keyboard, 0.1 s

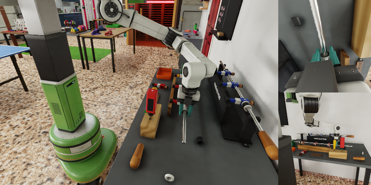R 228 468 604, 0 100 1, -96 0 27, 31. Base. Camera 1366, 0 50 86, 100 0 0

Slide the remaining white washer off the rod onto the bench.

> a6 s22 x6
